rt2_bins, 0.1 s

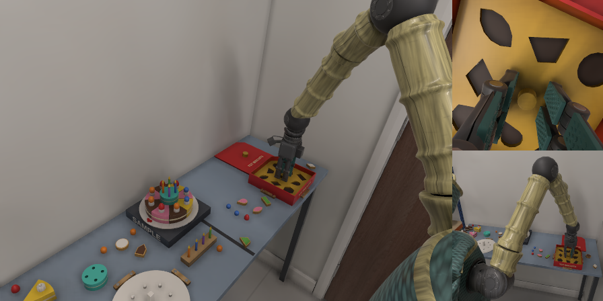R 613 -505 47, 0 0 -100, 16 -99 0, 32. Base. Camera 224 387 714, 51 -67 -53, -75 -65 10

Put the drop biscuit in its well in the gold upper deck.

0 128 128 134 128 128 128 182 128 128 128
